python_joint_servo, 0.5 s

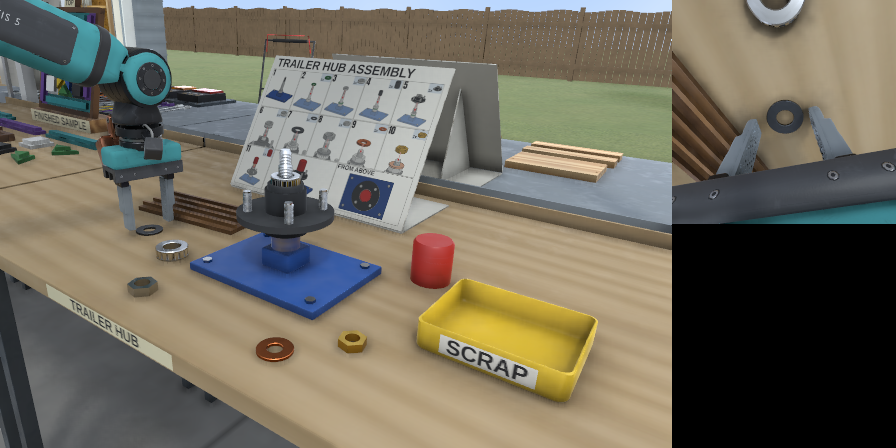R joints -2 -12 126 0 66 -82, 501 13 25, 0 0 -100, -99 11 0, 55. Base. Camera 77 -719 325, 73 58 -36, 63 -77 3
arm.servo_j([-0.030, -0.212, 2.201, 0.001, 1.152, -1.433])
arm.gripper.move(0.055)
base.move(0.000, 0.000, 0.000)

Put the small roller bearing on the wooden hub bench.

arm.servo_j([0.157, -0.220, 2.022, 0.001, 1.340, -1.620])
